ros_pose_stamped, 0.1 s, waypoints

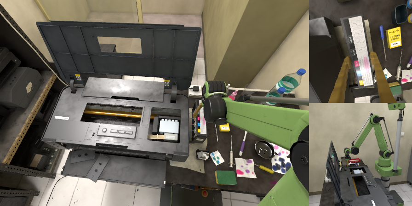R 596 51 143, 0 0 -100, 1 -100 0, 57. Camera 179 242 958, 50 9 -86, 11 -99 -4
pose: {position: {x: 0.5964, y: 0.0513, z: 0.1428}, orientation: {x: 1.000, y: 0.003, z: -0.001, w: 0.001}}
gripper: {position: 0.0565}

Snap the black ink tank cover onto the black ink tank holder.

pose: {position: {x: 0.5964, y: 0.0512, z: 0.1405}, orientation: {x: 1.000, y: 0.003, z: -0.001, w: 0.001}}
gripper: {position: 0.0469}
